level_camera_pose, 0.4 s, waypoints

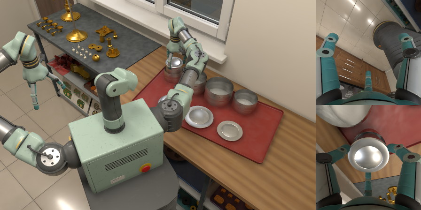R 96 993 1281, 0 100 0, -100 0 -2, 96, tips 0 -56 146, 50 28 146, -48 27 146. L -481 802 827, 0 100 0, 90 0 44, 142, tips 0 82 147, 71 -41 147, -71 -41 147. Base. Camera 1919, 0 73 68, 100 0 0
R524748570500600500400500498096t500500500i500500500m500500500 L380701457500600500590500544142t500500500i500500500m500500500 B500500500

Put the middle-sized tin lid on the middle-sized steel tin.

R524756570500600500400500498081t500527496i465480492m534481492
